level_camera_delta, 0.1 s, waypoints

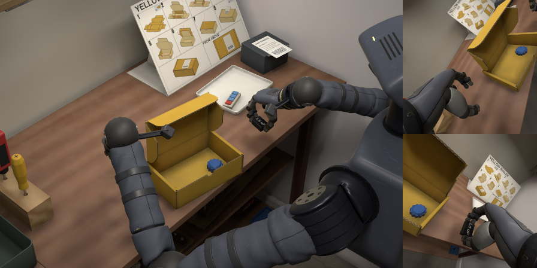R 170 1120 1382, -10 99 13, -63 -16 76, 33, tips 15 22 124, 24 70 126, 7 70 125, -10 42 56, -22 42 51. L -167 1071 1145, 1 100 0, 20 0 -98, 50, tips 15 -14 125, 23 -79 125, 6 -80 125, -10 -40 66, -21 -39 59. Base. Camera 1227, 0 64 76, 100 -1 0

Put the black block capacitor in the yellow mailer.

R440500420494498495485t502520495i499490498m499490497r500499501l501499501 L500500500500501500501t501500500i500500500m500501500r500500500l500500500 B500500500
